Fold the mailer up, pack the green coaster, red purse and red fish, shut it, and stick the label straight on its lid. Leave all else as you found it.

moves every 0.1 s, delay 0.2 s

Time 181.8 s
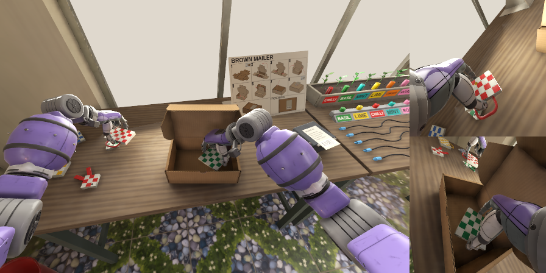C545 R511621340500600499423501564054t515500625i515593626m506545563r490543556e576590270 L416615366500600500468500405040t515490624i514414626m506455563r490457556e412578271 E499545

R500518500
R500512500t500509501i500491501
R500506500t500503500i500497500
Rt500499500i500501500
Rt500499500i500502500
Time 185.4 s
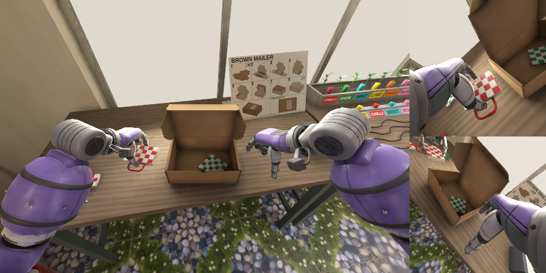C545 R547598322500600501454499589065t515493624i515601625m506543574r490540566e602584251 L453605331504600507486507401040t513491624i516415626m506455563r490457556e416596247 E499545

R503500503500501500500 L547487493498497501500
L546496510497495501500
L542505524496495502500
L534512531496495502500
L525514531497496501500
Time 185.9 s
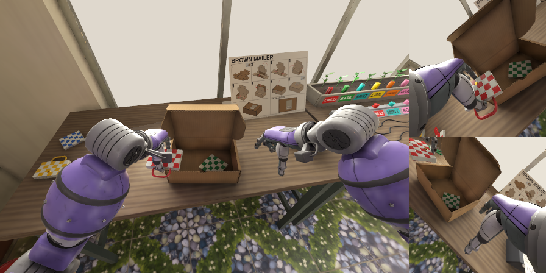C545 R550598324500600500457500590065t515493624i515601625m506543574r490540566e603583251 L476600328502600504494504400041t514491624i516415625m506455563r490457556e434598260 E499545

R500500500 L516512526498497500500e513492516
L510509519499498500500e502491514
L505505510t502486499i500513499e498494508
L501503503e498498502
hold
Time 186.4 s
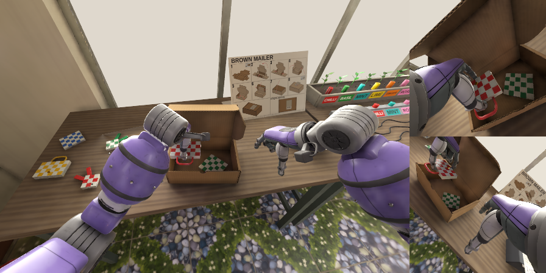C545 R550598324500600500457500590065t515493624i515601625m506543574r490540566e603583251 L486606340500600499500499400041t514491624i516415625m506455563r490457556e441594269 E499545

L500500500
L500502501
L503512502
L505524503500501500500
L504535503
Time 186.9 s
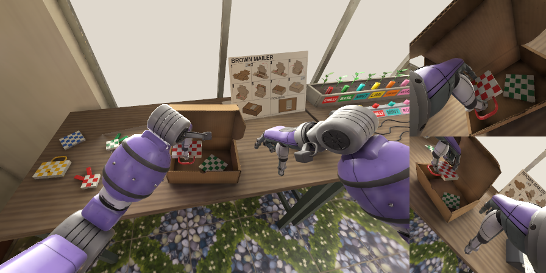C545 R550598324500600500457500590065t515493624i515601625m506543574r490540566e603583251 L487607341500600500500500400041t515491624i515415625m506455563r490457556e441594268 E499545

L501540502
L500537500
L500527500
L500518500
L500511500t501490500i501509500
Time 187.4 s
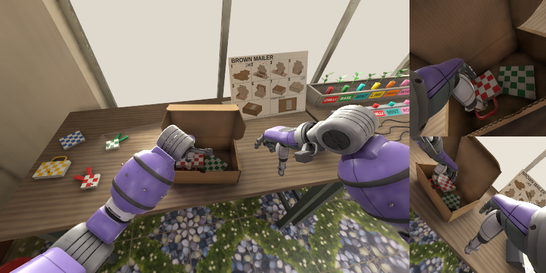C545 R550598324500600500457500590065t515493624i515601625m506543574r490540566e603583251 L488625342500600500499500400041t515491624i515415625m506455563r490457556e441598262 E499545

L500505500t500496500i500503500
Lt500501500i500499500
Lt500501500i500499500
Lt500502500i500498500
Lt500502500i500498500
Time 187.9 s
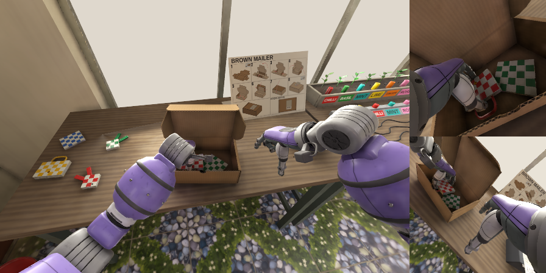C545 R550598324500600500457500590065t515493624i515601625m506543574r490540566e603583251 L488629342500600500499500400043t515492624i515414625m506455563r490457556e441599261 E499545

Lt500505500i500495500m500500502r500501501
L500500500t500506500i500495500m500501506r500502505
Lm500502507r500501505
Lt500502500m500501507r500501505
Lm500500505r500501505
Lm500500504
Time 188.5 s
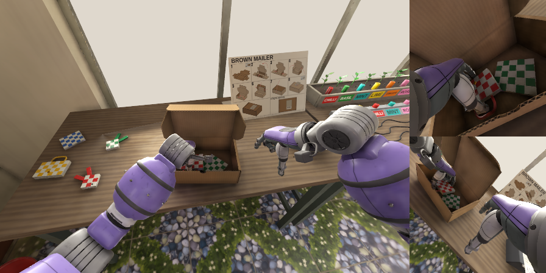C545 R550598324500600500457500590065t515493624i515601625m506543574r490540566e603583251 L488629342500600500499500400052t515499624i515408625m506457569r490458561e441599261 E499545

Lm500500502r500501503
hold
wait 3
L500500501
hold
hold
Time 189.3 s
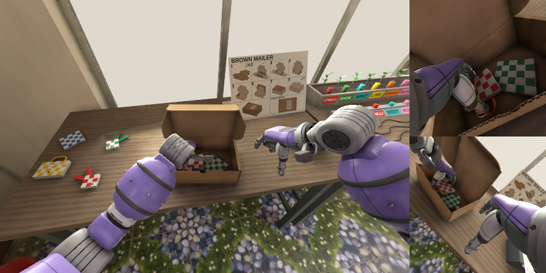C545 R550598324500600500457500590065t515493624i515601625m506543574r490540566e603583251 L488629342500600500499500400052t515499624i515407625m506457574r490460566e441599261 E499545

hold
L500494500
L500487500t500497500i500503500
L500479499t500496500i500504500
L499471497t500492501i500509501m500500498r500500498e497494509
L498461493501500499500t500499500i500501500m500500501r500500501e495493510
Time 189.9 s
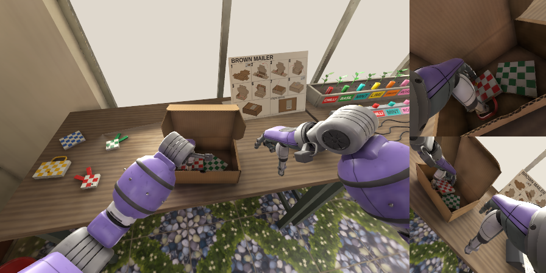C545 R550598324500600500457500590065t515493624i515601625m506543574r490540566e603583251 L488626342500600500499500400050t515498624i515409625m506457574r490460566e441598263 E499545

L496454488501500498500i500498500m500500501r500500501
L493453481501500497500
L488456475501500496500
L478467471501499497500
L468480470502498498500
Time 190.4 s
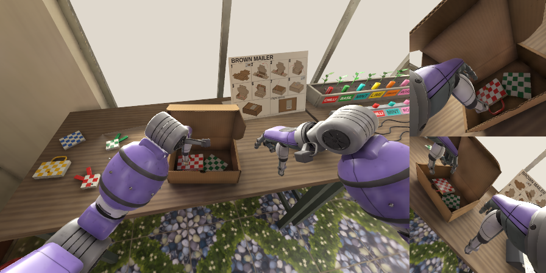C545 R550598324500600500457500590065t515493624i515601625m506543574r490540566e603583251 L486604336504600502499502400047t515496624i515411625m506457574r490460566e437596265 E499545

L460497474502496500500
L455510482501496502500
L452518490500496503500
L451520495500496503500
L451518498500496503500e467493469
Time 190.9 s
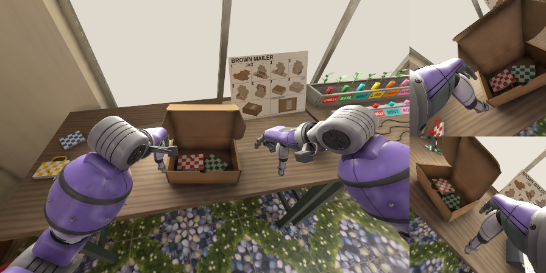C545 R550598324500600500457500590065t515493624i515601625m506543574r490540566e603583251 L467599324504600506504506400047t515496624i515410625m506457574r490460566e422598251 E499545

L450515501
L449511503499498502500
L448509504498498502500
L447507504498499501500
L447506504498499500500
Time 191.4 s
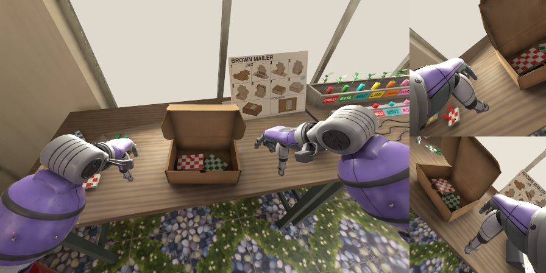C545 R550598324500600500457500590065t515493624i515601625m506543574r490540566e603583251 L440607323500600505509505401047t515496624i515410625m506457574r490460566e406592238 E499545

L447506502498498500500
L449507501498497500500
L453510499498497500500
L460512499499497500500
L471515499
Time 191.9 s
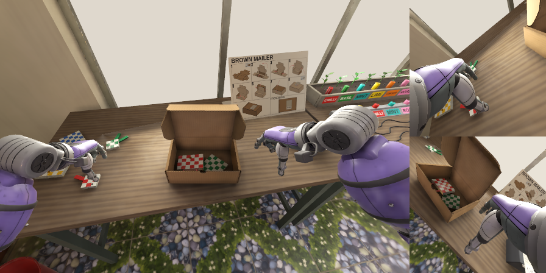C545 R550598324500600500457500590065t515493624i515601625m506543574r490540566e603583251 L412611325500600501513501401047t515496624i515410625m506457574r490460566e397585230 E499545

L484515499499499501500
L493510499
L498504500500499500500
hold
hold
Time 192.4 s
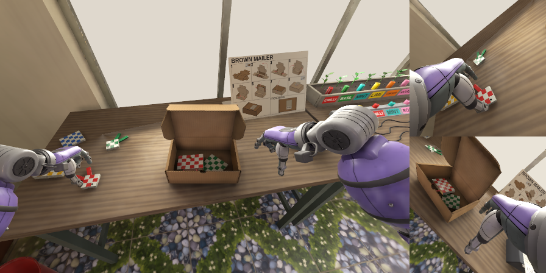C545 R550598324500600500457500590065t515493624i515601625m506543574r490540566e603583251 L401617324500600500515500401047t515496624i515410625m506457574r490460566e396584227 E499545

L500514500
L500527499
L500529499
L500523500
L500517500
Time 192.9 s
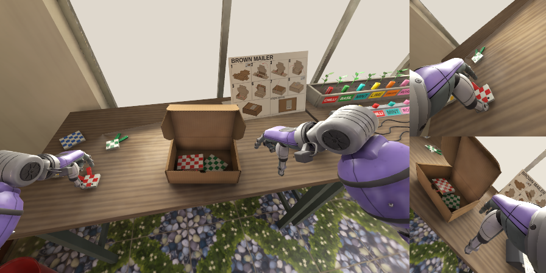C545 R550598324500600500457500590065t515493624i515601625m506543574r490540566e603583251 L401624324500600500516500401047t515496624i515410625m506457574r490460566e398587226 E499545

L500511500
hold
L500502500
hold
Lt500494500i500505500
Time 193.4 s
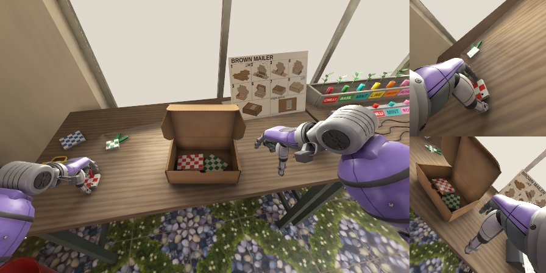C545 R550598324500600500457500590065t515493624i515601625m506543574r490540566e603583251 L401631324500600500516500401048t515496624i515410625m506457574r490460566e400588226 E499545

Lt500489500i500511500
Lt500488500i500512500
Lt500488500i500512500
Lt500489500i500505500
Li500506500
Lt500499500i500504500
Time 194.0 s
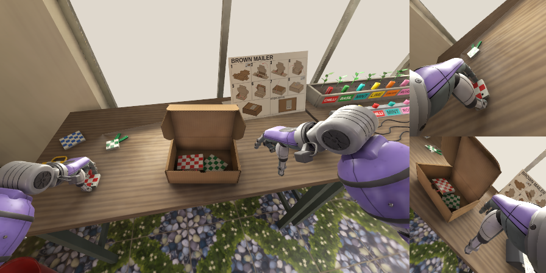C545 R550598324500600500457500590065t515493624i515601625m506543574r490540566e603583251 L401630324500600500516500401031t515486624i515423626m506457574r490460566e400588226 E499545

Lt501496500i501509499m500500498r500500498
Lt501490499i502513498m500500497r500500497
Li502513498m500500497r500500497
Lt501486498i501514497m500500497r500500497
Lm500500497r500500497
Lm500500497r500500497
Lm500500497r500500497
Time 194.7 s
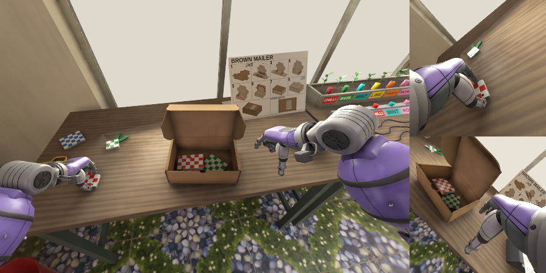C545 R550598324500600500457500590065t515493624i515601625m506543574r490540566e603583251 L401630324500600500516500401029t515485625i515426625m506457570r490460562e400588226 E499545

hold
L501499499i502513498m500500497r500499497
L501494499
L506482500m500500497
L516468501t501485498m500499498r500499499
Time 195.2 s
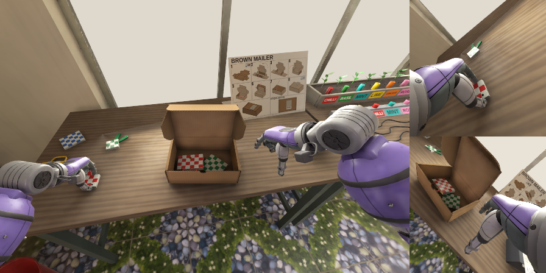C545 R550598324500600500457500590065t515493624i515601625m506543574r490540566e603583251 L401630324500600500516500401029t515485624i515426625m506457566r490459558e400588226 E499545

L530467502501500501500
L543478503502501501500
L551491504t501486498m500499499r500499499
L554495505501502499500
L552493506501503499500
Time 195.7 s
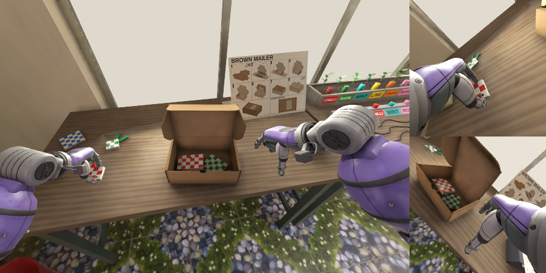C545 R550598324500600500457500590065t515493624i515601625m506543574r490540566e603583251 L416618325499600502515502401029t515485624i515426625m506456563r490458556e402590231 E499545

L550487506501504499500
L550482504500504499500
L548480500500504500500
L549481497500505500500
L551484496499504499500
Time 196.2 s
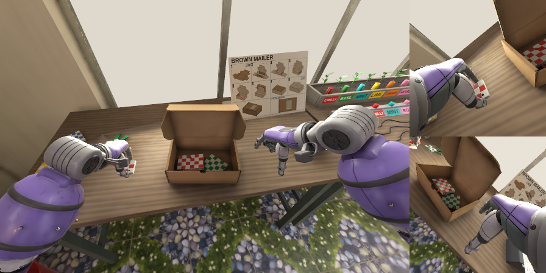C545 R550598324500600500457500590065t515493624i515601625m506543574r490540566e603583251 L443611327500600503509503400030t515485624i515426625m506455562r490457555e413595243 E499545

L552488499499503499500
L553492504499503500500
L552496511499503500500
L550499518499502500500
L545503522499502500500
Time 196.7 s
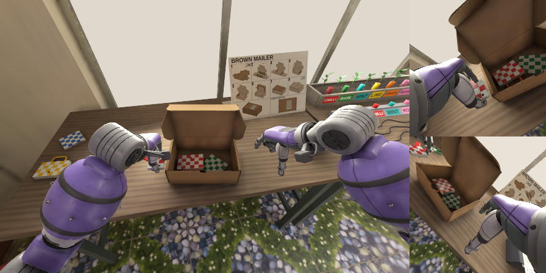C545 R550598324500600500457500590065t515493624i515601625m506543574r490540566e603583251 L471604327500600502503502400030t515485624i515426625m506455562r490457555e430598258 E499545

L540505523499502500500e523490526
L532506521e511485526
L522505517e503485521
L513503512500501499500e501490513
Le500495506
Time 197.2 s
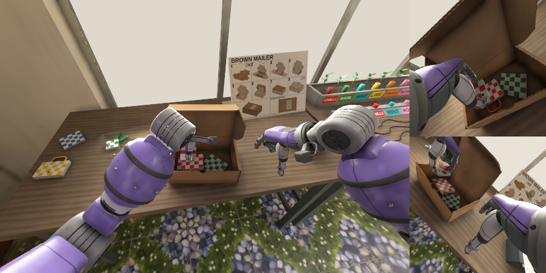C545 R550598324500600500457500590065t515493624i515601625m506543574r490540566e603583251 L492606338500600500500500400030t515485624i515426625m506455562r490457555e441592271 E499545

L501501501
hold
hold
hold
L500512501
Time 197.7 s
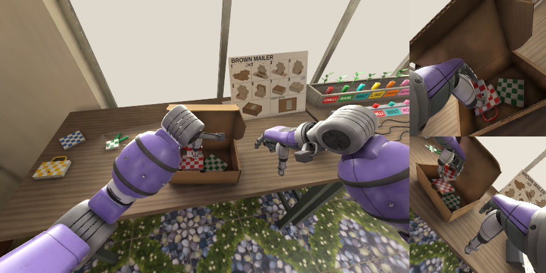C545 R550598324500600500457500590065t515493624i515601625m506543574r490540566e603583251 L494607341500600500500500400030t515485624i515426625m506455562r490457555e441591273 E499545

L499523501
L499526501500501501500
L500522501
L501522500
L500521500
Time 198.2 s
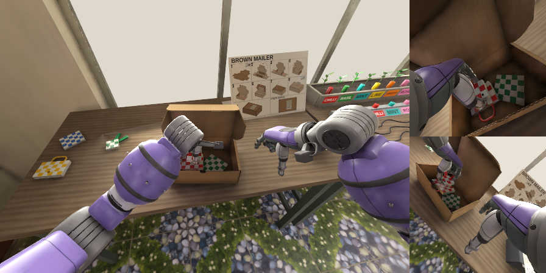C545 R550598324500600500457500590065t515493624i515601625m506543574r490540566e603583251 L494617341500600500499500400030t515485624i515426625m506455562r490457555e441594269 E499545

L500517500
L500512500t501489499i501511498
Lt500496500i500504500
Lt500501500i500499500
Lt500501500i500499500
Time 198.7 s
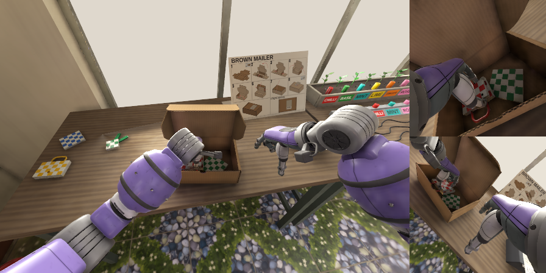C545 R550598324500600500457500590065t515493624i515601625m506543574r490540566e603583251 L494624341500600500499500400030t515485624i515425626m506455562r490457555e441595267 E499545

Lt500502500i500499500
Lt500502500i500498500
Lt500505500i500493500m500501502r500501502
L500501500t500507500i500490500m500501506r500501505
Lt500505500i500490500r500502507
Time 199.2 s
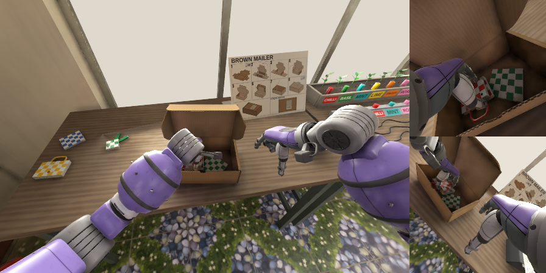C545 R550598324500600500457500590065t515493624i515601625m506543574r490540566e603583251 L494624341500600500499500400035t515489624i515422626m506455563r490457556e441596267 E499545

Lt500502500m500500506r500502506
L500500500t500498500i500500499m500500507r500501506
Lt500494500i500505500r500500503
Lt501490500i501510500m500501500r500499499
Lt500499500i500503500m500500501r500500501
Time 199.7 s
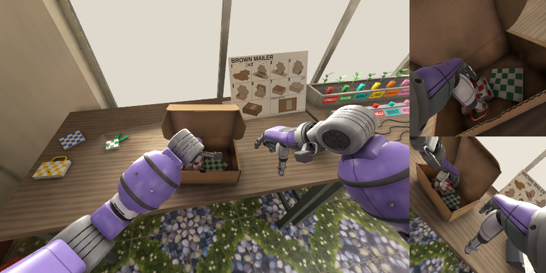C545 R550598324500600500457500590065t515493624i515601625m506543574r490540566e603583251 L494624341500600500499500400041t515491624i515415625m506456573r490460565e441596266 E499545

Lt500496500i500504500m500500499r500501500
L500498500t500494499i500508499m500500498r500500499
L500489500t500496500i500504500m500500498
L499478499t500504500i500497500m500500501r500500501
L497466497500501500500t500509500i500491500m500500503e495491511
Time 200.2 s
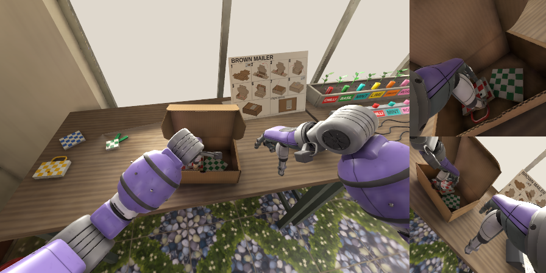C545 R550598324500600500457500590065t515493624i515601625m506543574r490540566e603583251 L494623341500600500499500400030t515485624i515422625m506457571r490459564e441595267 E499545

L493460493500503500500i500492500r500500502
L484465486500507500500t500505500
L476473479499511500500
L473479477499512500500
L475482478500512500500
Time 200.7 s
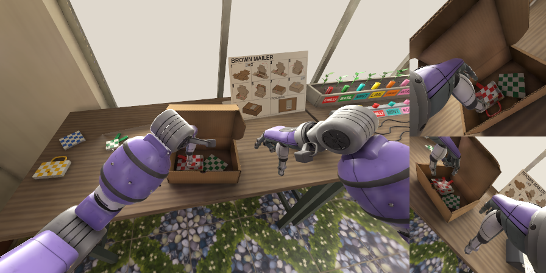C545 R550598324500600500457500590065t515493624i515601625m506543574r490540566e603583251 L488605335500600500489500401044t515494624i515413625m506457574r490460566e433592269 E499545

L481487483500509500500
L486491488499507500500
L492495494
hold
hold
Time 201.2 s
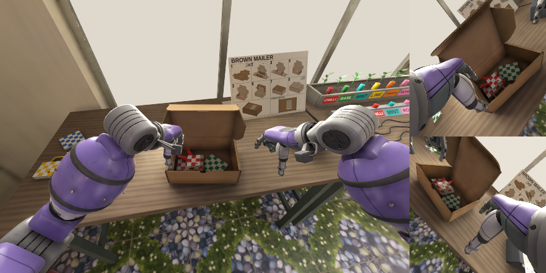C545 R550598324500600500457500590065t515493624i515601625m506543574r490540566e603583251 L479598327500600500474500403044t515494624i515413625m506457574r490460566e422590265 E499545

hold
Li500499500m500500501
Lt500504501i501494501m499499512r500501505
Lt500511500i504491501m498489532r499500524
Lt500515499i505486499m498461546r498474550
Lt500513498i505490499m499441536r498446549
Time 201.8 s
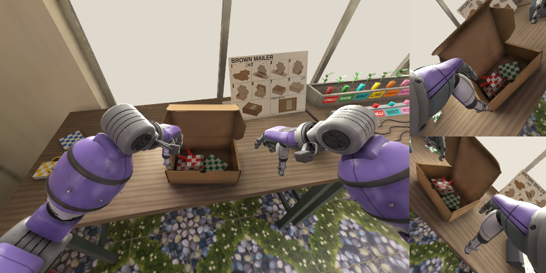C545 R550598324500600500457500590065t515493624i515601625m506543574r490540566e603583251 L479598327500600500474500403053t515499625i516406626m505455590r490462575e422590265 E499545

Li503492498m500450516r498437527
Lm500477501
Lm500491499r500482498
Lr500494499
Ri501500501m500500501 Lm500497500
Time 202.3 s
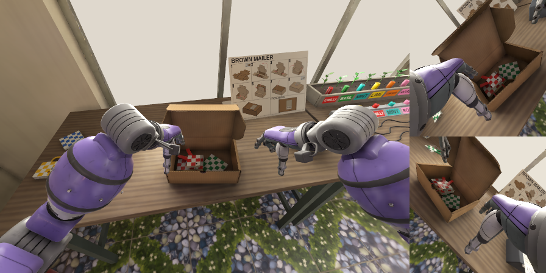C545 R550598324500600500457500590065t515493624i515601625m506543574r490540566e603583251 L479598327500600500474500403096t515512623i521398625m504396625r487396622e422590265 E499545

Rt500499499i502501500m499501511r500499505
Rt500497500i504503500m498511532r499502526
Rt500496499i505505499m498540546r497528551
Rt500496499m498559536r497557548
Rm500550516r499557526
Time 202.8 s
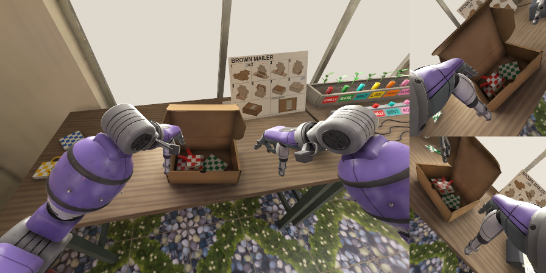C545 R550598324500600500457500590074t515490624i519602625m504556609r489543596e603583251 L479598327500600500474500403096t515512623i521398625m504393625r487393622e422590265 E499545

Rm500523502r500539504
Rm500508500r500517498
Rm500503500r500508499
R500498503t500505501i500495501m500494499r500494500 L498496498500501500500t500495501i500503500m500506500r500506500
R501495508500498501500t500511501i500489501m500489499r500488500 L495489493500503500500t500490501i500509500m500512500r500511500
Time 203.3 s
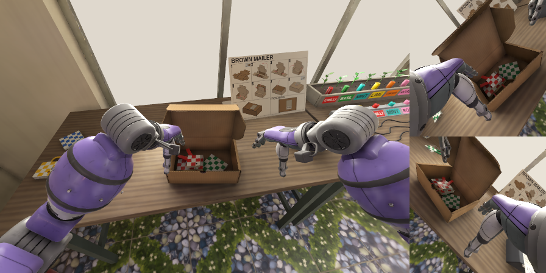C545 R550598324500600500457500590096t515487623i521606624m504605626r487606622e603583251 L479598327500600500474500403096t515512623i521398625m504393625r487393622e422590265 E499545

R501491514500496502500t500513501i500488501m500488500 L490481490499505498500t500486501m500513500r500511500
R502488519500496504500t500513501i501488500m500488501r500490500 L486475489498507497500t500487500i500505498m500512500r500511500
R502487522500496504500t500513500i501489500m500488500r500489500 L482471492498508497500t500488500i500507499m500512500r500511500
R503487523500495504500t500512500i500489500m500488500r500489500 L479470496499509496500t500488500i500511500m500512500r500511500
R502488522499495504500t500511500i500490500m500494500r500489500 L478472503499510495500t500494500i500513500m500511500r500511500
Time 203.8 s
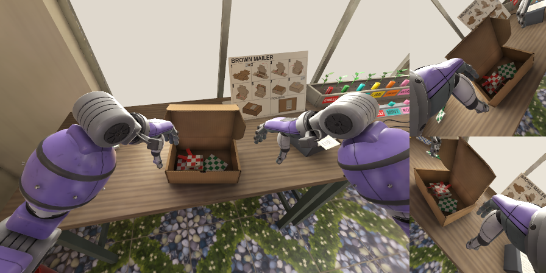C545 R551593332495600499452498588067t515505625i521587626m504587625r488588622e601581257 L473588323504600498465500406068t515494624i521410625m504412625r487410622e416586265 E499545

R501489523499496504500t500503500i500496500m500495500r500495500 L478473509499510494500t500496500i500505500m500505500r500505500
R500490524500496503500t500503500i500496500m500496500r500496500 L479473514499510494500t500497500i500504500m500504500r500505500
R498491524500496502500t500499500i500499500m500499500 L481474518499511495500t500497500
R496491524499496502500t500505500i500496500m500499500 L486473521498511495500t501500500i500501500m500501500
R494491523499495503500t500500499i500499500 L493473522498510496500t500495500i500504500m500502500e497473521
